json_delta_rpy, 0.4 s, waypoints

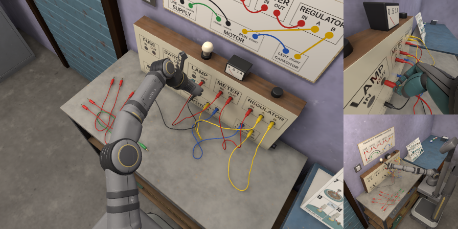R 644 212 995, 61 18 -77, -4 -97 -26, 0, tips 12 31 105, 14 46 106, 5 37 60. Base. Camera 143 -58 1739, 40 32 -86, 62 -79 0

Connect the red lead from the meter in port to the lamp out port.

{"arm": {"position": {"x": 14.8, "y": -0.3, "z": 3.1}, "rotation": {"roll": 0.0, "pitch": -0.1, "yaw": 0.1}, "thumb": {"thumb_x": 1.0, "thumb_y": 6.7, "thumb_z": -2.2}, "index": {"index_x": 0.9, "index_y": -9.0, "index_z": -3.0}, "middle": {"middle_x": 0.0, "middle_y": 0.0, "middle_z": -1.7}}, "base": {"forward": -0.2, "left": 0.0, "turn_left": 0.0}}
